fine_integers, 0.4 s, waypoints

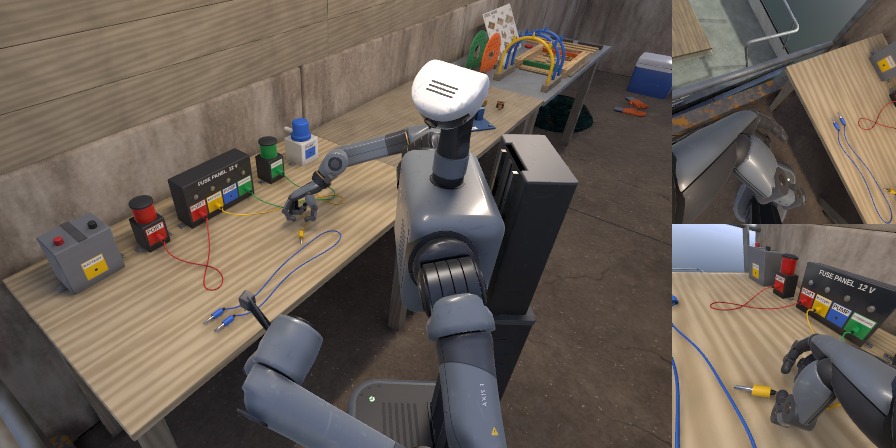R 398 -357 38, 2 41 -91, 99 -13 -4, 13, tips 17 26 108, 26 66 109, 6 44 75, -13 40 67. L 363 265 241, -12 -84 -52, -57 -37 73, 48, tips 17 -2 124, 28 -90 125, 6 -44 75, -13 -40 66. Base. Camera 238 755 898, 3 -79 -61, -100 -4 0
39835,-35695,3773,-21177,-18387,-4184,1265,1738,2598,10776,2574,6643,10884,560,4383,7476,-1309,4010,6673,36334,26522,24066,20081,-7053,2339,4845,1714,-221,12392,2755,-9040,12463,560,-4392,7525,-1309,-3999,6637,0,0,0

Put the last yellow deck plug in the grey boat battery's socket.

39451,-33225,439,-20924,-18721,-4217,1265,1784,2526,10766,2554,6618,10908,560,4424,7497,-1307,4014,6668,36351,26531,24045,20080,-7053,2338,4857,1749,-302,12358,2718,-9062,12461,560,-4360,7538,-1324,-4005,6608,-5,0,0
